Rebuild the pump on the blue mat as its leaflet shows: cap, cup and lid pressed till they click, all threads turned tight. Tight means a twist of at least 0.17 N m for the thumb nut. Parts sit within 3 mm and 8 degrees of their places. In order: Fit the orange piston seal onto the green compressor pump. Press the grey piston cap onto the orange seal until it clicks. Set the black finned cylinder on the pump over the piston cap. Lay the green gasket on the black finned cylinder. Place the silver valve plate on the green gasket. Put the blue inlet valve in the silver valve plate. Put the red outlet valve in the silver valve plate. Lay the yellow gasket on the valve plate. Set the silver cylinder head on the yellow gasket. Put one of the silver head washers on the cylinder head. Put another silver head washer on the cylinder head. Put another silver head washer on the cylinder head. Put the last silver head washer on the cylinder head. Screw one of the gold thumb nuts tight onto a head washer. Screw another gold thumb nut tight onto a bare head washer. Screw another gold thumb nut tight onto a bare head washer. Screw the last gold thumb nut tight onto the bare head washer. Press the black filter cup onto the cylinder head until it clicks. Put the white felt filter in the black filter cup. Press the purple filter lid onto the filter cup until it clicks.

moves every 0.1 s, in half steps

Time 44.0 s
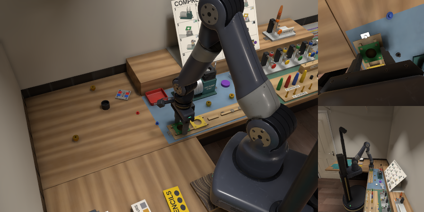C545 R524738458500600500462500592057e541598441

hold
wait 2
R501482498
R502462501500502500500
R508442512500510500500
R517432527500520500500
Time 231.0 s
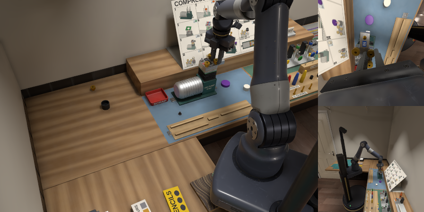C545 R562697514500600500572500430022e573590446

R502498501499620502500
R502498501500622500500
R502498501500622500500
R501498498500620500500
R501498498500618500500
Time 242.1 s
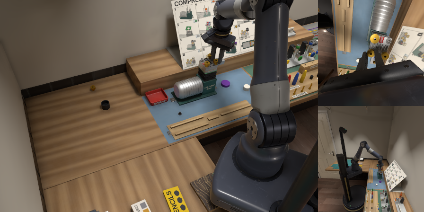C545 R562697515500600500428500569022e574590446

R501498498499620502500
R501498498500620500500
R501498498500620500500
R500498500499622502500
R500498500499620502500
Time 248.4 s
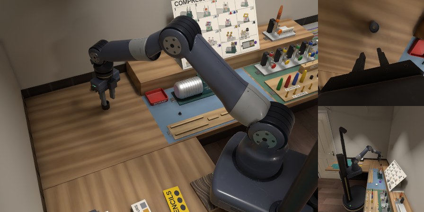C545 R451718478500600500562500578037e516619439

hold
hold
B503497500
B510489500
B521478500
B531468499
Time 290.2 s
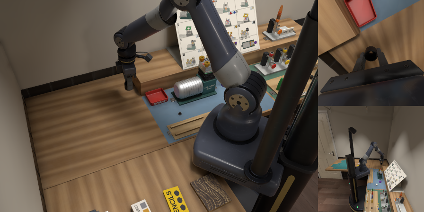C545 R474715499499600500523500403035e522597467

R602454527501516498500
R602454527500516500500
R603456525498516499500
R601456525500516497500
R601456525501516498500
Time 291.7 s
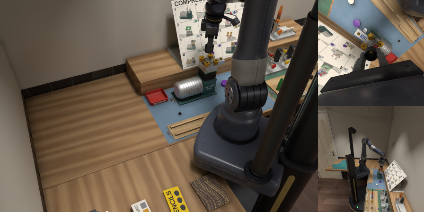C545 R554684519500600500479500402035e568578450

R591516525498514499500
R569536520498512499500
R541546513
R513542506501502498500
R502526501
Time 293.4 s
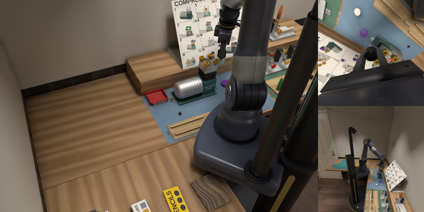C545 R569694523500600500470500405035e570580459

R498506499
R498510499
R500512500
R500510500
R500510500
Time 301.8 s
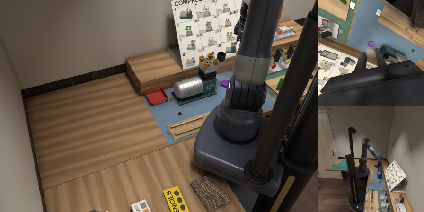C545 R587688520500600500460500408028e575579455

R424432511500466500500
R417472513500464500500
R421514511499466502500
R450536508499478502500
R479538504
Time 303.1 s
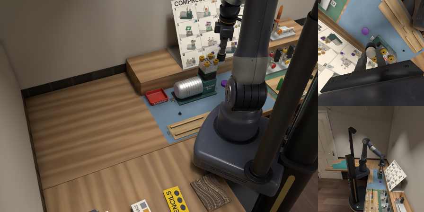C545 R569689523500600500487501401028e570579455

R502504501
R500506500
R500508500
R500508500
R500508500
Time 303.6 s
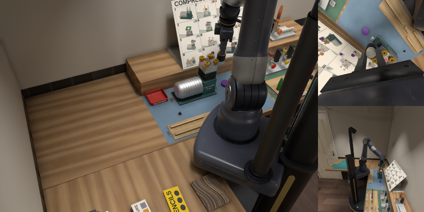C545 R569691523500600500487500401028e570580457

hold
hold
hold
R501504498
R500510500
R500512500
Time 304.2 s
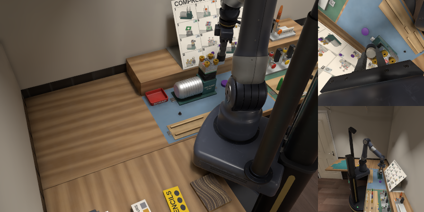C545 R569693523500600501487501401028e570580458

R500508500
R501504498
R501502498500500500510
hold
hold
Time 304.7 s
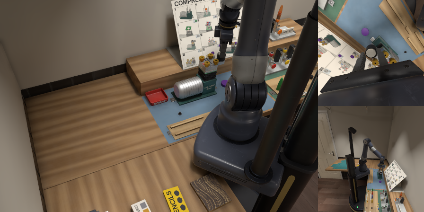C545 R569694523500600501487501401035e570580459

R498500499
hold
hold
hold
R500482500
R503464500499502502500
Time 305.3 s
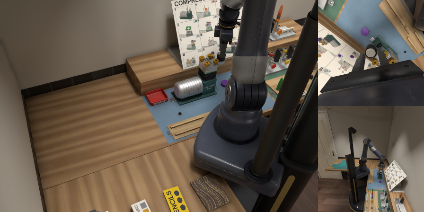C545 R569694523500600500487500401038e570580458

R519452505501508506500
R534454512501516511518
R545492514503520515500
R549534516505520517500
R534562512504514511500
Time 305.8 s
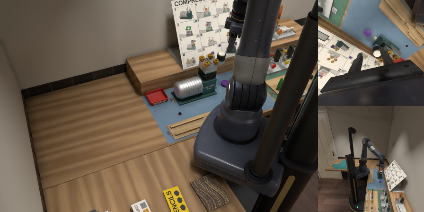C545 R577687526491600502475500403052e574580457

R518570507501508506500
R507566504500504503500
R504564501
R503560500501502498500
R500556500
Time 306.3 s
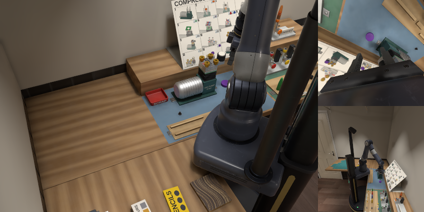C545 R581706527487599504469500405056e577584470

R498554499
R500552500
R500552500
R500554500
R500554500
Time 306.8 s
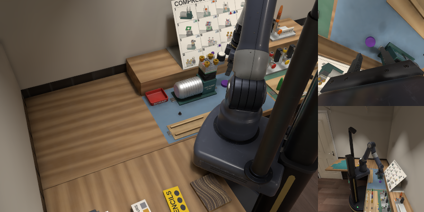C545 R581720527487599504469500405056e580590482

R500550500
R498544499
R500536497
R500520500
hold
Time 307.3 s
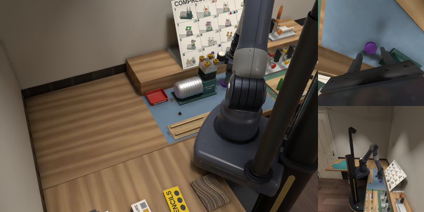C545 R581732527487599504469500405056e582596491

hold
R500498497
hold
hold
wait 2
R500516500
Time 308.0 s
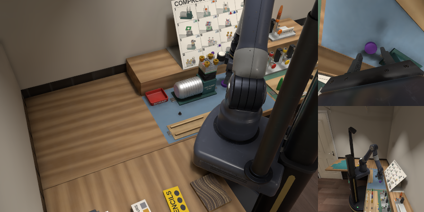C545 R581732527487599504469500405056e582596491

R498532499
R500536497
R501528498
R500516500
hold
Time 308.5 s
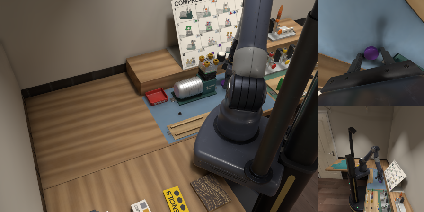C545 R581740527487599504469500405056e583601497

hold
R500500497500500500460
R500500497500500500460
R500500500500500500460
R500498500500500500460
R500498500500500500490
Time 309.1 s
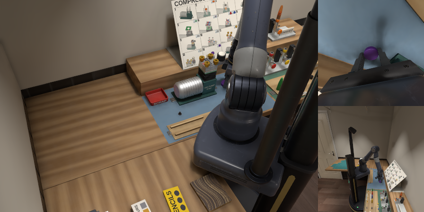C545 R581740527487599504469500405041e583601497

R498500499500500500490
R498500499500500500490
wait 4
R500480500
R500458500
R500440497
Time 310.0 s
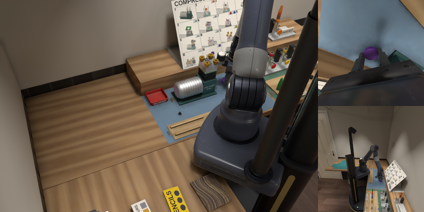C545 R581734527487599504469500405041e582598493

R500432497
R500428500
R500426500
R498426499
R500426497
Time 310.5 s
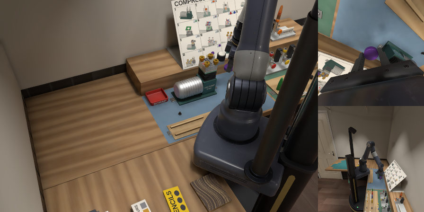C545 R581714527487599504469500405041e579587478

R498426499
R498426499500498500500
R496422499500496500500
R493420496499494502500
R484416495499488502500
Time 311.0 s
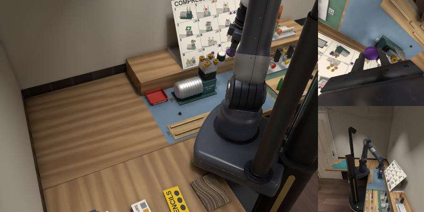C545 R580693526487599504472500404041e575581461

R475420493500478500500
R455460486500460500500
R443504482500450500500
R459530487500464500500
R484536495
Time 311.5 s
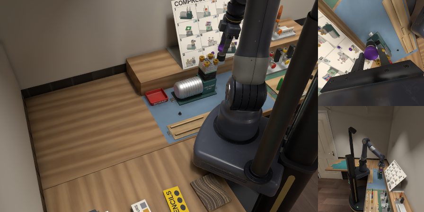C545 R569689523487599499504500400041e572579455

R497524500
hold
R500500500500500500500
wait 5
R501502498
R501506498
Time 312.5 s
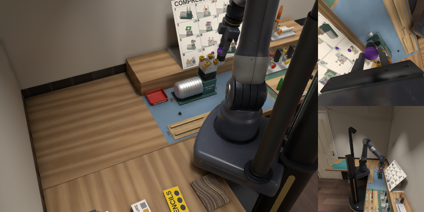C545 R569691523486599499503500400041e572580458

R501510498
R500510500
R500510500
R500510500
R500512500
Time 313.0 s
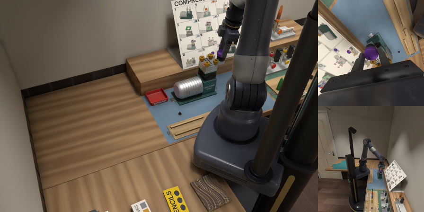C545 R569694523486599499503500400041e572580459

R500512500
R500514500
R500520500
R500526500
R500528500
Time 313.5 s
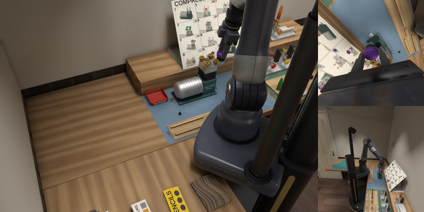C545 R569695523486599500504500400042e573580461

R500526500
hold
hold
R500508500
R500500500
R500498500
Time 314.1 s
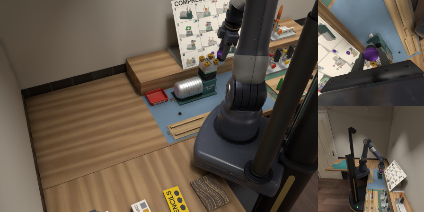C545 R569696523486599499504500400041e573581461

hold
hold
R500496500500500500510
hold
hold
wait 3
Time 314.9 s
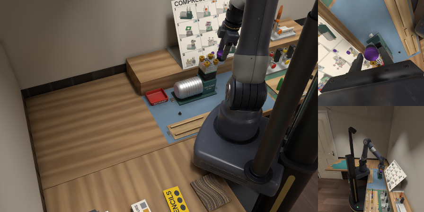C545 R569695523486599499504500400051e572580460

R500484497
R500462497500500500519
R499438492
R500420484
R501412477
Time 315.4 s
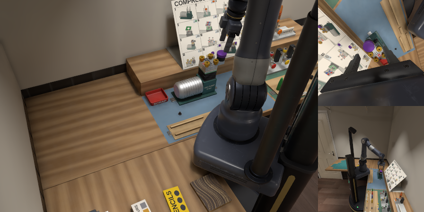C545 R569683522486599500504500400070e572578451

R500416474
R501434477
R500456484
R498478493
R498494499
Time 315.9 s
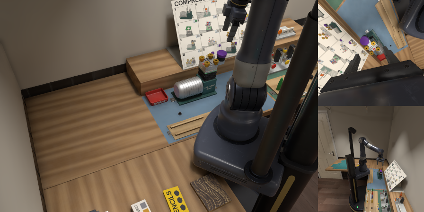C545 R569667517486599500503500400070e571577439

hold
hold
R500500500
hold
hold
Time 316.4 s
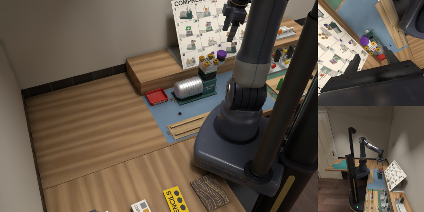C545 R569668517486599499503500400070e571577439

hold
hold
hold
hold
hold
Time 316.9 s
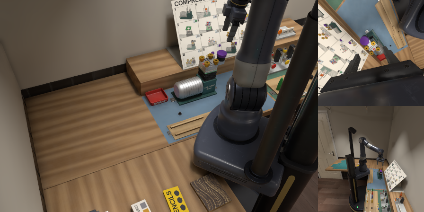C545 R569668517486599499503500400070e571577439

done
